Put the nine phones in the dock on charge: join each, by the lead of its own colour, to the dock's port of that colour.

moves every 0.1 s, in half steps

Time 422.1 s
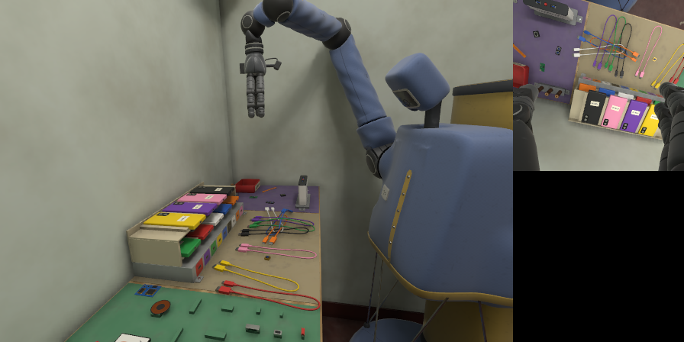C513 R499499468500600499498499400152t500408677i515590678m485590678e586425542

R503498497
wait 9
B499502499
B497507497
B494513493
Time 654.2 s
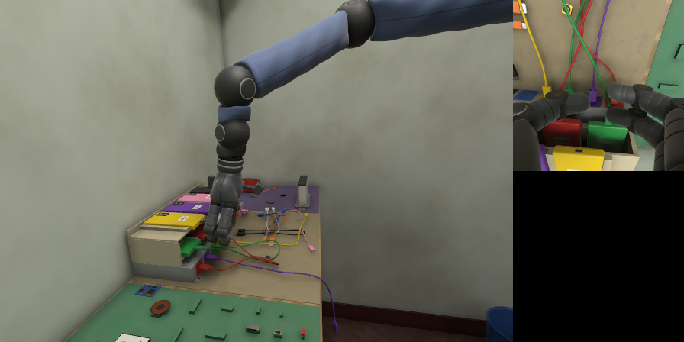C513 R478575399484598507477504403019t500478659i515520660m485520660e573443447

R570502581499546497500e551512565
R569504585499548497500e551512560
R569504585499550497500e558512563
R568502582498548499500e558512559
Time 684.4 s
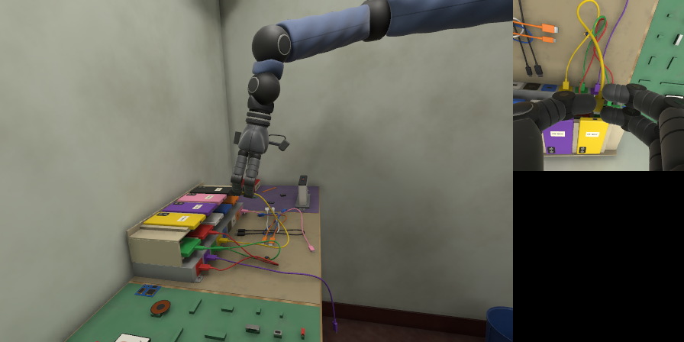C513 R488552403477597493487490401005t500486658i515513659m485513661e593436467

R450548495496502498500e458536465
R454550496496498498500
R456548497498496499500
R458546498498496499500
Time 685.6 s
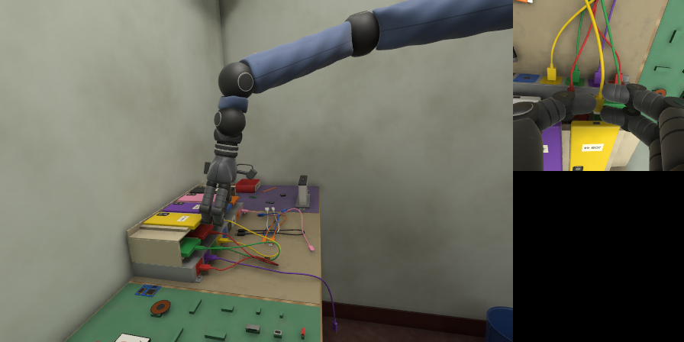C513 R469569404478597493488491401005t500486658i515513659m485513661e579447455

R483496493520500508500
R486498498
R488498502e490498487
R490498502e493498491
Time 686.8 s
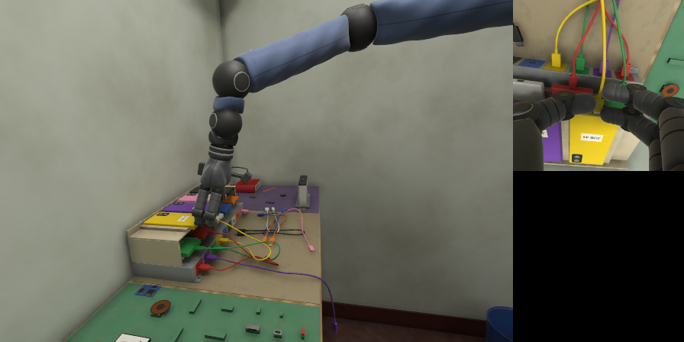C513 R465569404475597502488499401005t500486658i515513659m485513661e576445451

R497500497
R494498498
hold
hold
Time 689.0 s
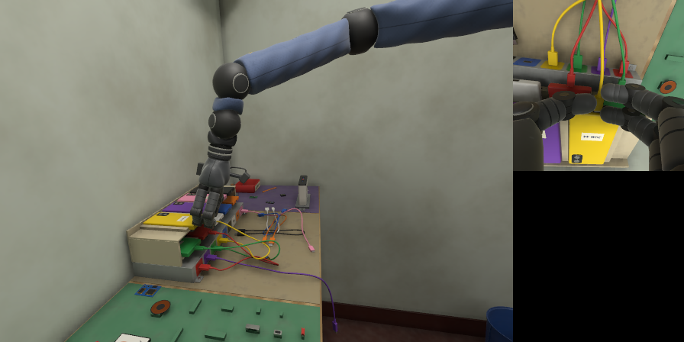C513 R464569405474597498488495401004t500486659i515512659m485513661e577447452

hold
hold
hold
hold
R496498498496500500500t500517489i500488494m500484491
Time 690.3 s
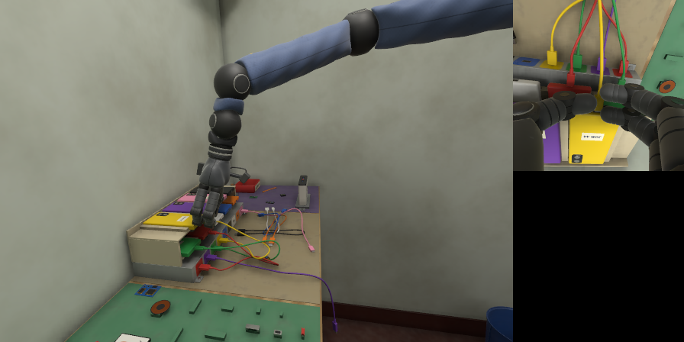C513 R464569405474596497488493401003t500486659i515511659m485513661e577448452

hold
R493498497500506500500
R497498497500512500500
R497498497501512498500
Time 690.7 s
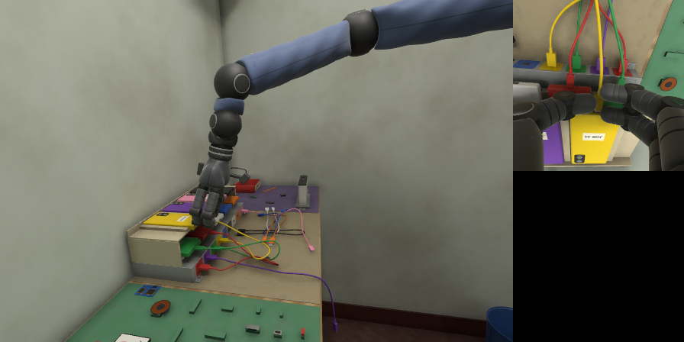C513 R464569405474596498484493402003t500486659i515511659m485513661e577448452

R497498497503510499500e490496487
R494498498503506497500
R492496499502500494500
R491498501500500500500
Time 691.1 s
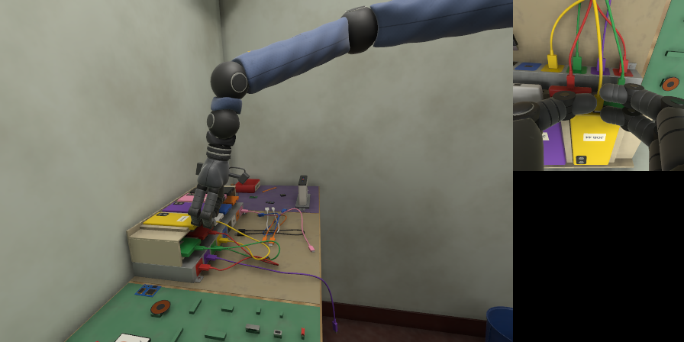C513 R464569404475597499482495402003t500486659i515511659m485513661e575447450

R491500501500502506500
R490500502
R488498502499502497500
hold
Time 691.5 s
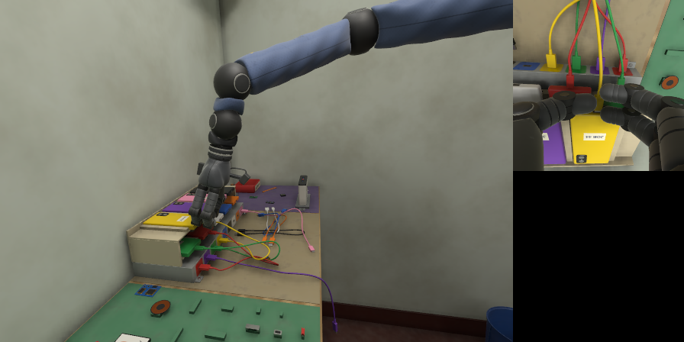C513 R464569404474597499481493402003t500486659i515511659m485513661e576447451

hold
R493498501502496501500
R495498502500490500500t500517489i500489494m500483491
R497498503499488502500i500490494m500484491
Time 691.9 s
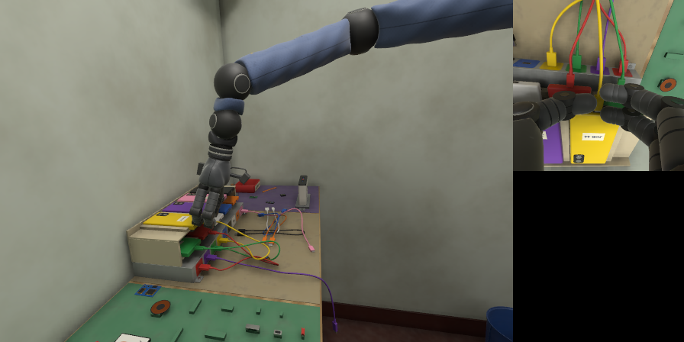C513 R464569405473596497487493401003t500486659i515511659m485513661e577447452

R495498502498488504500t500516490i500490495m500484492
R495498502496488505500t500515490i500491495m500485492
R493498501496490505500
R492498503497492501500t500515491
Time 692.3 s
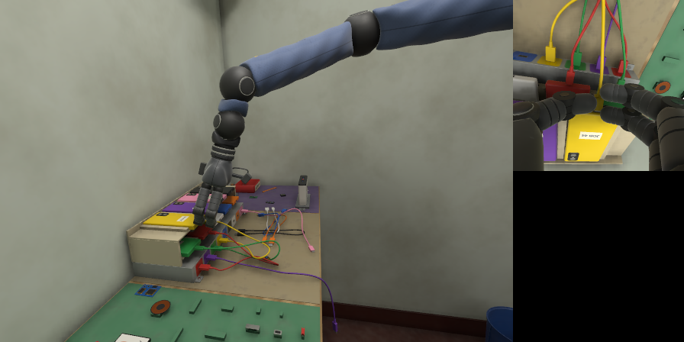C513 R464569405471595492496491401003t500486659i515511659m485513661e580448455

R490498502500494500500
R489498500500498500500t500514491
Rm500485493
R491498501i500492495
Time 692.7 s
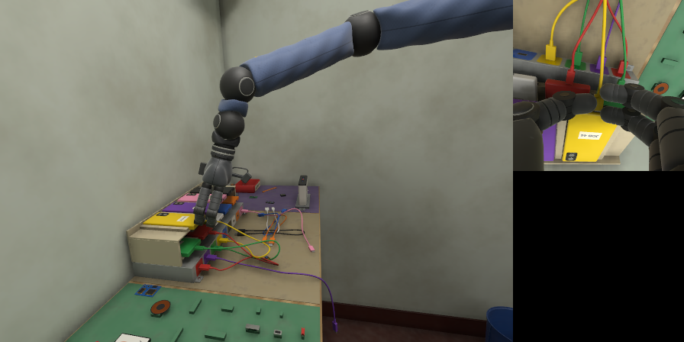C513 R463569405471595491498490401003t500486659i515511659m485513661e580448456

hold
hold
R496498500
R498498499t500514492m500486493
Rt500509494i500496497m500491495
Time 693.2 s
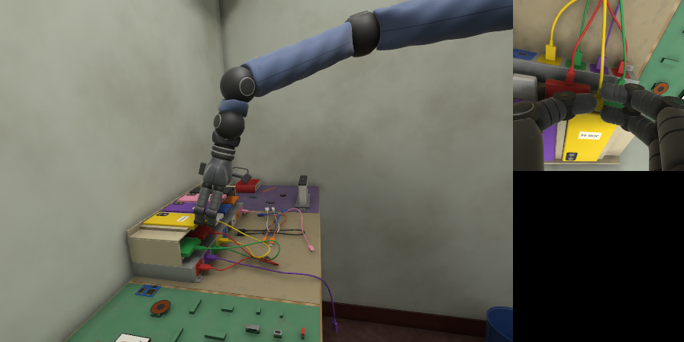C513 R464569405471595491498490401003t500486659i515511659m485513661e580448456

Rt500500498i500503500m500499498
Rt500493500i500508501m500505499
R499498497t500492501i500508501m500506499
R499496497t500493501m500507500
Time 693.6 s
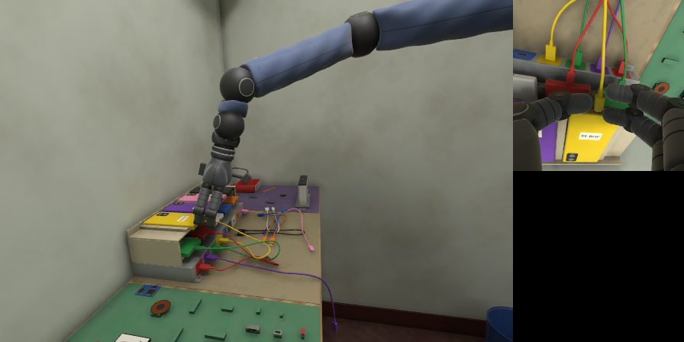C513 R463570405471595491497490401015t500480659i515518660m485517659e580448456

Rt500497500m500506500
Rm500504501
hold
Rt500501500m500500501
Rt500501500m500498500
Ri500499500
hold
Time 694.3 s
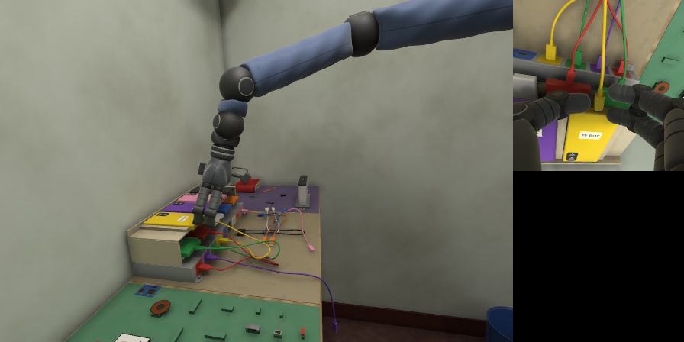C513 R463569405471595491497490401019t500479659i515520660m485521660e580448456

Rt500499500i500501500
R502500496506502496500i500501500
R504502495510506491500
R506502492511508489500
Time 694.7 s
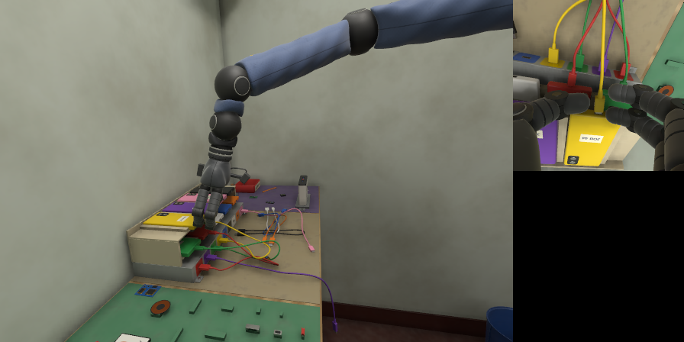C513 R464570405475597496494495400020t500478659i515520660m485520660e577447453

R505502493511508489500m500501500
R506502496512508488500
R507502494511506489500
R504500495508504492500
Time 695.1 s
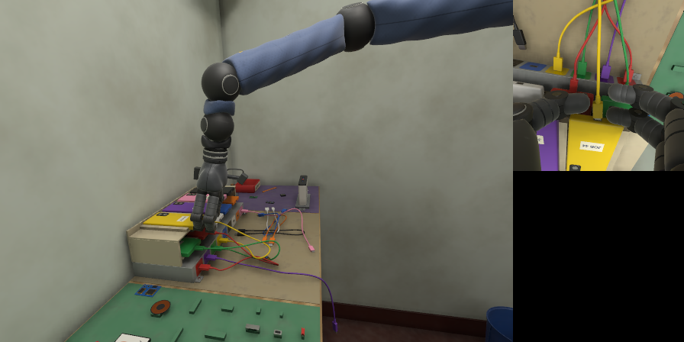C513 R465571405483598504489503401020t500478659i515520660m485521660e571446445

hold
hold
Rt500504500i500496500m500496500
Rt500505500i500495500m500495500
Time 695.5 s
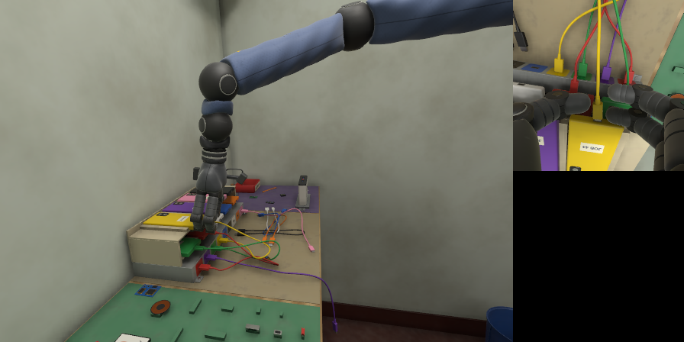C513 R465571405484599505489503401016t500480659i515519660m485519660e570445444

Ri500495500m500495500
Rt500504500i500495500m500495500
Rt500503500i500495500m500495500
Rt500498500i500495500m500499500
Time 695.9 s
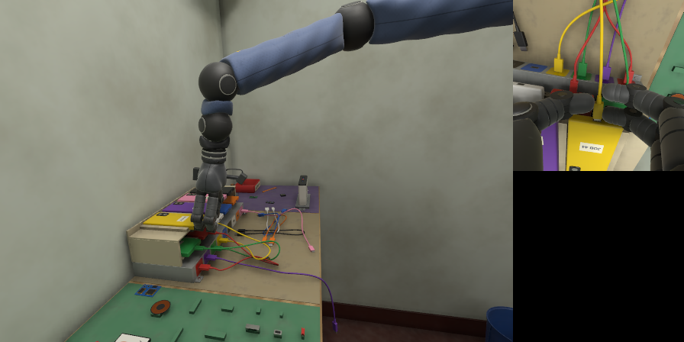C513 R465571405484599505489503401008t500484659i515513660m485515661e570445443

Ri500495499m500500499
Ri500495500
Ri500495500
Ri500495500
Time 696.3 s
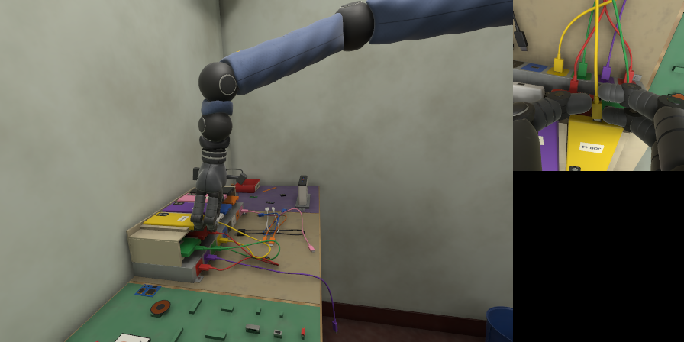C513 R465571405484599505489503401008t500481659i515508661m485515660e570445443

Ri500494500
Rt500509496i500495496m500494497
Rt500516491i500490492m500488494
Rt500522487i500486489m500484491
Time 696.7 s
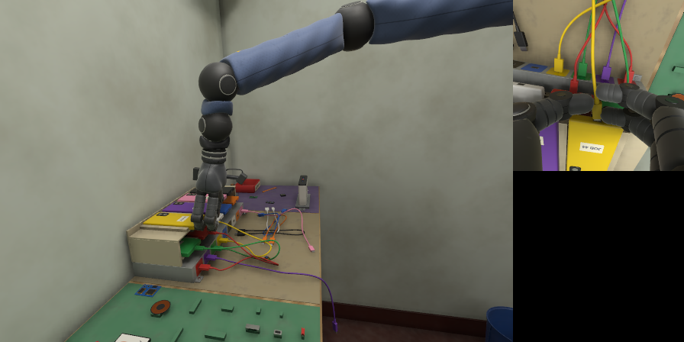C513 R465571405484599505489503401004t500484658i515506659m485513659e570445443

Rm500485492
Ri500485491
R499496497t500518489m500485492
R496496498
R494496500
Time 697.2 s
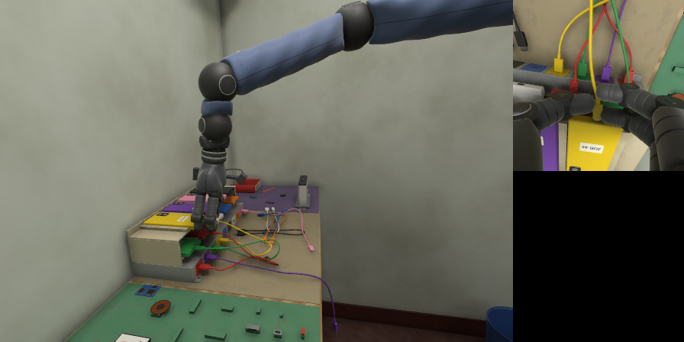C513 R465571405484599505489503401003t500485658i515506659m485513659e570446443

R490496498
R487496499
R486494498
R486494498
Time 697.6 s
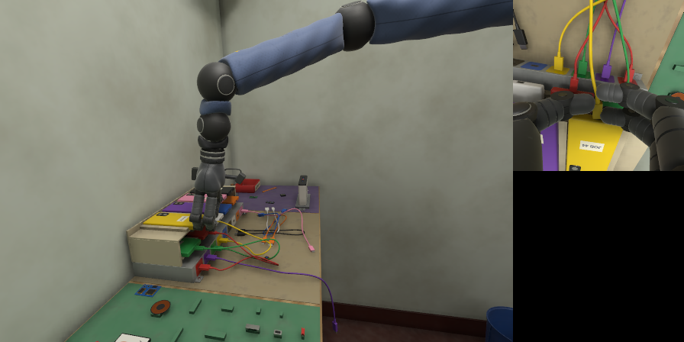C513 R464571405484599505489503401003t500484658i515506659m485513659e570446442

hold
hold
R494496498
R499496497
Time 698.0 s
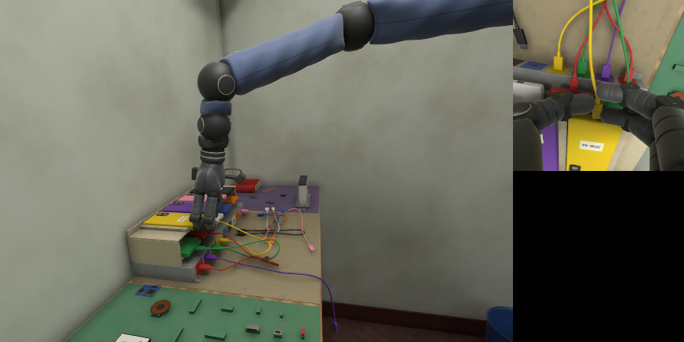C513 R464571405484599505489503401003t500484658i515506659m485513659e570446443

R501496498t500513492i500491494m500490495
Rt500503498i500504499m500499499
Rt500495501i500512501m500506501
Rt500494501i500513501m500507501
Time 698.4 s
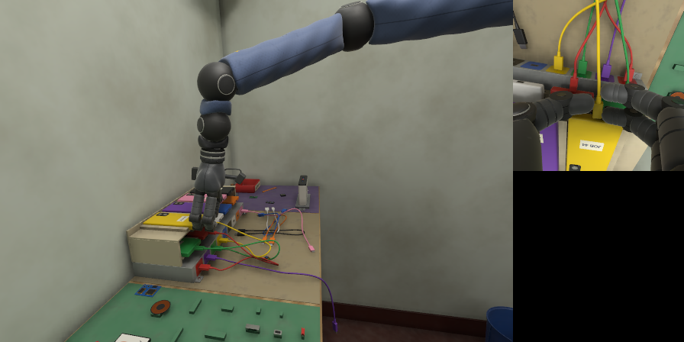C513 R464571405484599505489503401010t500482658i515514660m485516660e570446443

R500496496t500494501i500511501m500506501
Rt500497500i500504500m500505500e496498494
Rt500499500m500503500
Rt500501500m500501500
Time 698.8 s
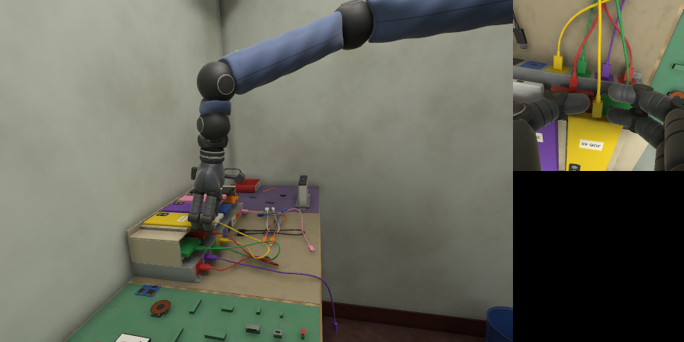C513 R464571405484599505489503401020t500478659i515520660m485521660e570445443

Rm500499500
Rm500498500
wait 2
R505496498t500499500m500501500
R508494497t500504500i500496500m500496500
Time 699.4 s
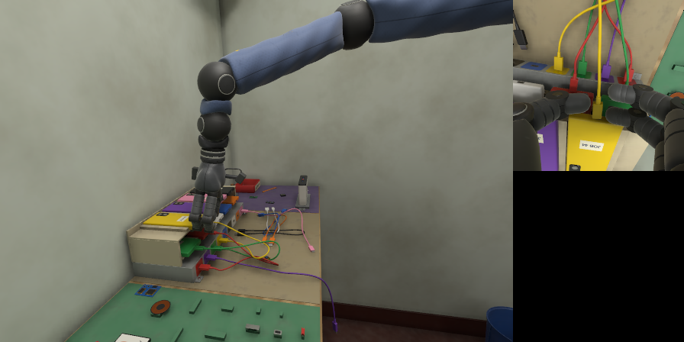C513 R465571405484599505489503401019t500479659i515520660m485520660e570445443

R506494496i500495500m500495500
R503496497t500505500i500495500
Rt500504500i500495500m500495500
Ri500495500m500495500
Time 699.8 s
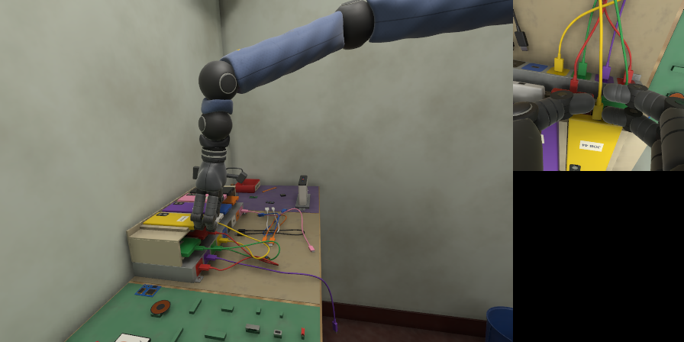C513 R465570405484599505489503401008t500484659i515514660m485515660e570444443

Rt500498500i500495500m500500499
Ri500495500m500501500
Ri500494499
Ri500494500
